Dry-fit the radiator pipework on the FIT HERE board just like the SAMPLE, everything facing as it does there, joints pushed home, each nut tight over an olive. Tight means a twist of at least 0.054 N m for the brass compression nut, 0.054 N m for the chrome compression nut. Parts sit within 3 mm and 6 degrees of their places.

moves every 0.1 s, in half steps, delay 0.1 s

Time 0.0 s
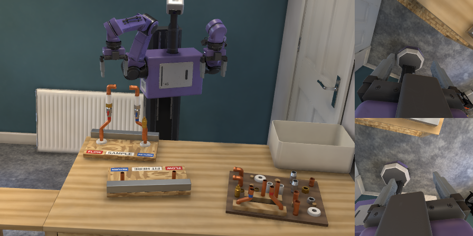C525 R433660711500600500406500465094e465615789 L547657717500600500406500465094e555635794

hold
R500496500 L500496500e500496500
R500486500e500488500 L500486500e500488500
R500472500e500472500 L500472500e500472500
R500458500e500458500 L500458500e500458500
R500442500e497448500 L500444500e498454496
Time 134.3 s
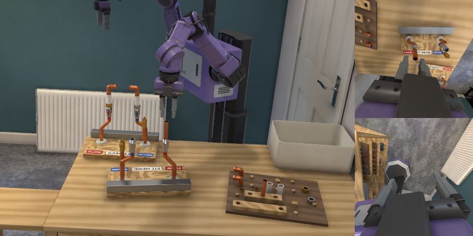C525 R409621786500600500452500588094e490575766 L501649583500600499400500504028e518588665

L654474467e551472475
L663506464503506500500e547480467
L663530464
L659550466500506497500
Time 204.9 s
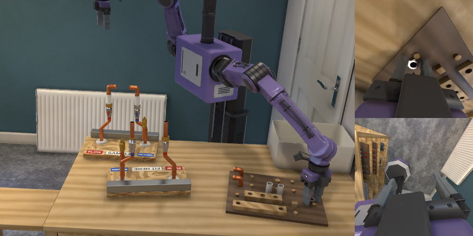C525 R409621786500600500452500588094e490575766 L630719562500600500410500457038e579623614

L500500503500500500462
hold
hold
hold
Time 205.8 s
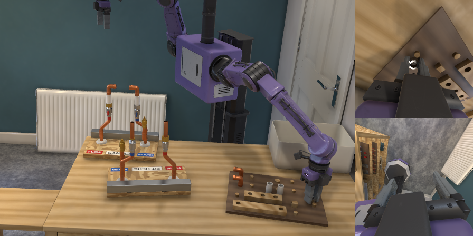C525 R409621785500600500452500588094e490575766 L630717563500600500410500457024e579622615

L462388504500488500500
L432378507502482501500
L400380511502474501500
L378386514502470501500
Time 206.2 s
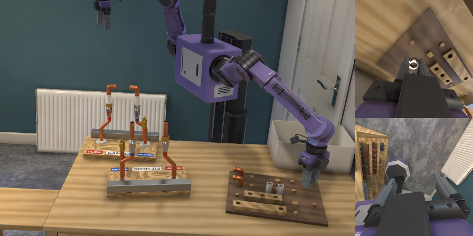C525 R409621786500600500452500588094e490575766 L624700563500600500413500451024e571612617

L363396518502466501500
L354404519502464501500e389438560
L349412520502462501500e391450564
L345418517502460501500e394460569
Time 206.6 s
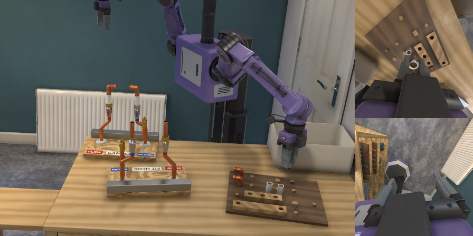C525 R409621786500600500452500588094e490575766 L599681566501600499426500433024e549597627

L344424519502458501500e402466572
L340430518500458503500e411472573
L339434520502456501500e417480575
L337438519502456501500e425486574
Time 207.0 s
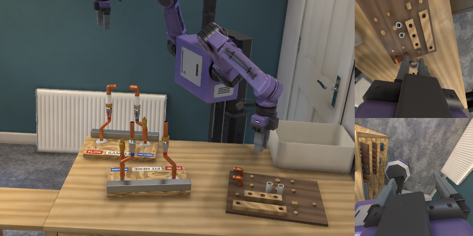C525 R409621786500600500452500588094e490575766 L573669568500600499443499418024e533592640

L337440519502454501500e434492573
L336444520502456501500e442496569
L334446519500456503500e448500564
L333450521502456501500
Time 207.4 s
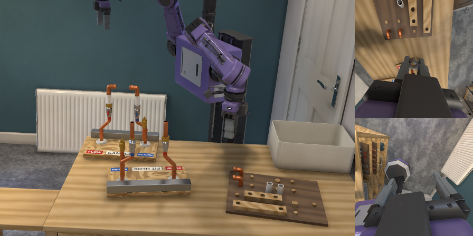C525 R409621786500600500452500588094e490575766 L550661571501600499463500407024e525591648

L331454520502458501500
L330458518502458501500
L330462518500460503500e470512530
L327466519499462502500e471518519
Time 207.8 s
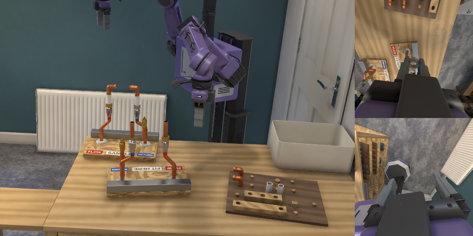C525 R409621786500600500452500588094e490575766 L520652574500600500489500401024e517592658

L326474520499466502500e473522510
L326480520500468500500e478526496
L329492520502472501500e477534483
L336502520500478503500
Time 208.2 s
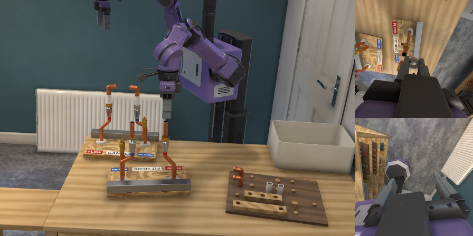C525 R409621786500600500452500588094e490575766 L492648577501600499507499400024e513596659

L364516516500486503500
L399520512
L444516506
hold
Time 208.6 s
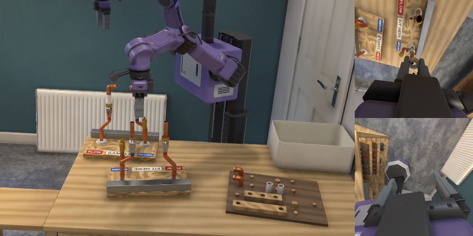C525 R409621786500600500452500588094e490575766 L474650579500600500513500401024e510601655

hold
L499500502
hold
hold
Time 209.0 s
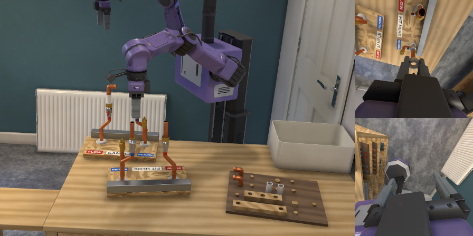C525 R409621786500600500452500588094e490575766 L472651579500600500513500401024e510602654

hold
L490506497501500498500
L482514497
L482522497
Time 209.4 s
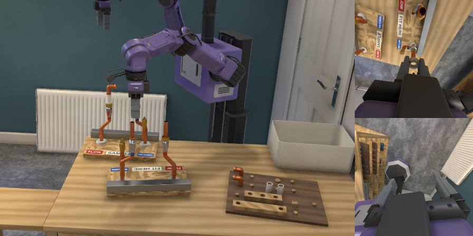C525 R409621786500600500452500588094e490575766 L471651579500600500514500401024e510602654

L490528497
L496528499
L500528500
L500530500
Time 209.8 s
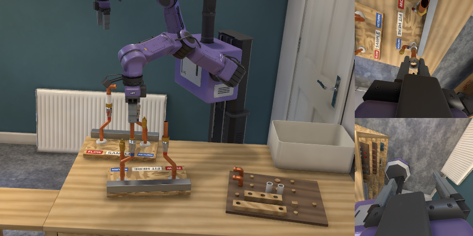C525 R409621786500600500452500588094e490575766 L469656579500600500514500401024e509605653

L500536500
L500546500
L500552500e483522510
L502558501
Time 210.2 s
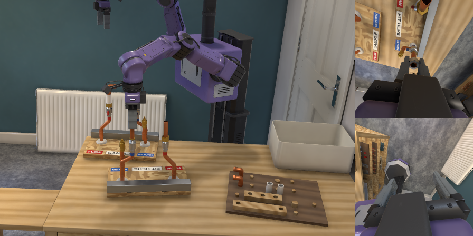C525 R409621786500600500452500588094e490575766 L469663579501600500513500401024e507607654

L501556498
L503554500
L500544500
L500530500
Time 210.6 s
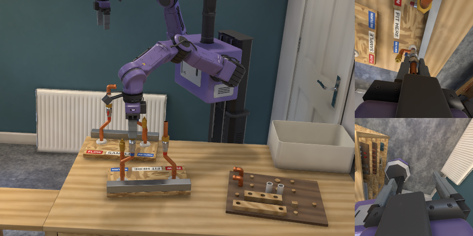C525 R409621786500600500452500588094e490575766 L470672579500600500513500401024e505611655

hold
hold
hold
hold
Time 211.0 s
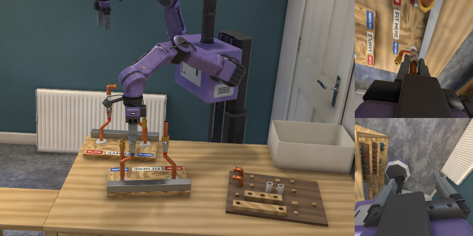C525 R409621786500600500452500588094e490575766 L469673579500600500513500401024e504611655

hold
hold
hold
L501504498500548500500
L500504497500596500500e500500500
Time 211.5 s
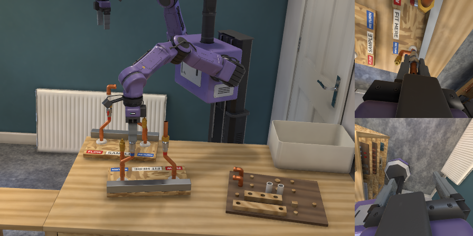C525 R409621786500600500452500588094e490575766 L469673579500600500513500401024e504611655

L500504497500638500500
L500504497500652500500e498502499
L500504497500654500500
L498504496500656500500
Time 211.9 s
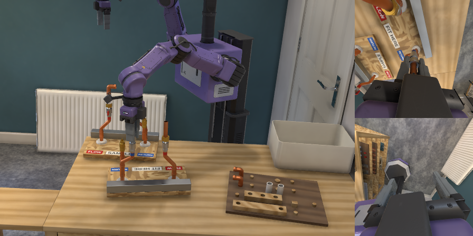C525 R409621786500600500452500588094e490575766 L469673579500600500453500411024e505611654

L498504496500656500500e502498497
L498504496500656500500
L497504498500656500500
L497504498500656500500e503498500
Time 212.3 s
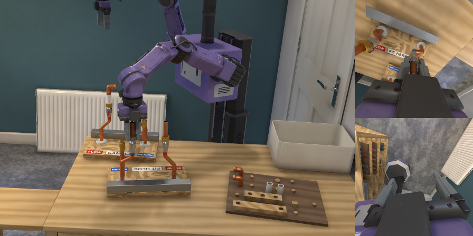C525 R409621786500600500452500588094e490575766 L469673579500600500401500490024e505610654

L498504499500656500500
L498504499500656500500
L498504499500656500500e504494498
L498504499500654500500
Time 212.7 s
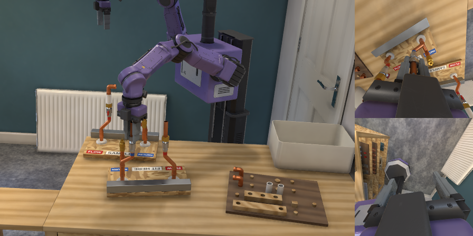C525 R409621786500600500452500588094e490575766 L469673579500600500428500570024e506609653

L498504499500654500500
L498504499500656500500e506494499
L500504500500656500500
L500504500500656500500
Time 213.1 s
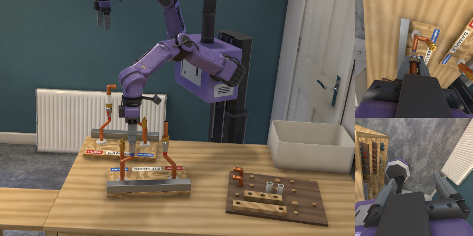C525 R409621786500600500452500588094e490575766 L469674579500600500507500600024e507608653

L500504500500656500500e507492498
L500504500500656500500
L500504500500656500500e505494496
L501504498500656500500
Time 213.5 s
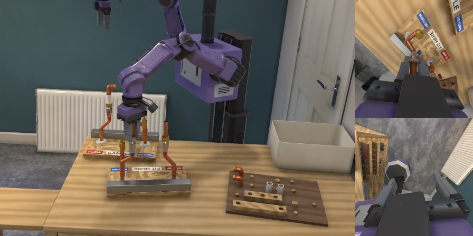C525 R409621786500600500452500588094e490575766 L469674579500600500581500558024e508606652

L501504498500656500500e509492494
L501504498500648500500
L501504498500606500500
L501504498500560500500
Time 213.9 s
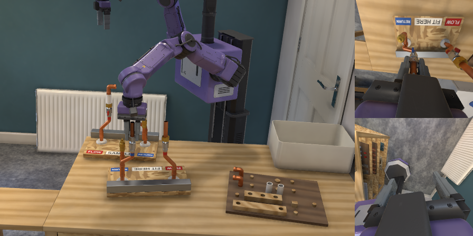C525 R409621786500600500452500588094e490575766 L469674579500600500599500486024e510605651

hold
hold
hold
hold
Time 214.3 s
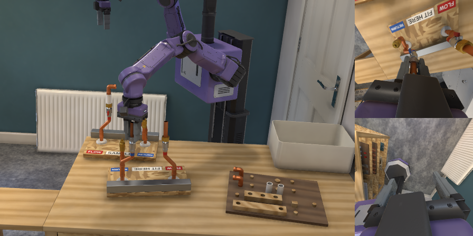C525 R409621786500600500452500588094e490575766 L469674579500600500592500461024e510605651

L500500500
hold
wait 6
L500500500500500500514
hold
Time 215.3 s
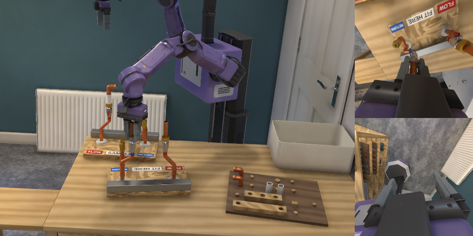C525 R409621786500600500452500588094e490575766 L469674579500600500592500461024e510604651

hold
hold
L500500500500488500500
L500502500500446500500
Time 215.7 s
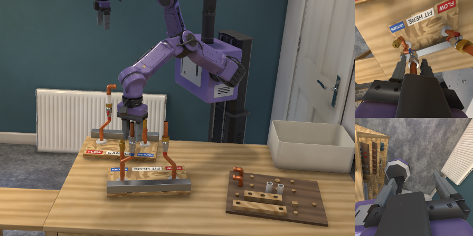C525 R409621786500600500452500588094e490575766 L469674579500600500592500461038e510604651

L498502499500400500500
L498502499500366500500e489512504
L498502499500352500500
L498502499500348500500
